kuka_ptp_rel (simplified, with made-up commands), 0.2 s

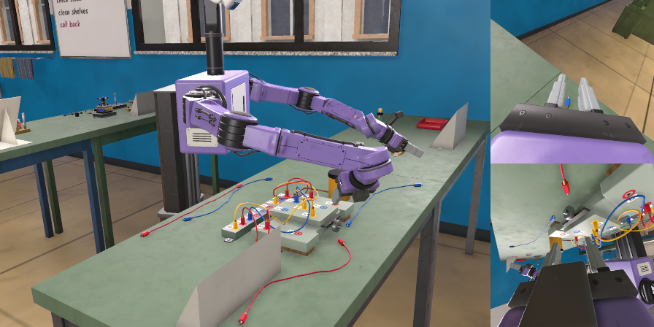R joints 88 57 79 62 -1 -120 107, 513 -342 144, -32 66 -68, -90 -44 0, 48. L joints 76 31 90 75 -143 -66 -80, 757 198 135, 85 18 -50, 21 -98 0, 27. Torso joints 831. Base. Camera 545 -1555 605, -24 93 -29, 97 24 -3

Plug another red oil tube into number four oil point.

R: PTP_REL {A1 0.23, A2 0.16, A3 -0.09, A4 0.47, A5 -0.19, A6 0.18, A7 0.25}
L: PTP_REL {A1 -0.04, A2 -0.05, A3 -0.10, A4 -0.39, A5 -0.08, A6 0.53, A7 -0.08}
SET_base({forward 0.0, left 0.0, turn_left -0.19})
